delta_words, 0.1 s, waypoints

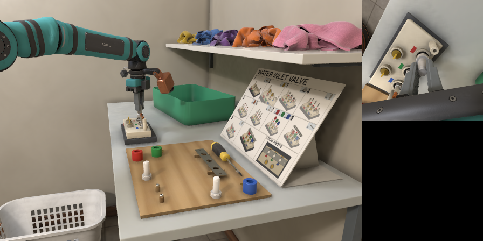R -173 272 1129, 0 100 0, 42 0 91, 15. Camera 376, 0 28 96, 100 1 0

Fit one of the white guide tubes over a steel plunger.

R down 6 tipaway 0 close 15
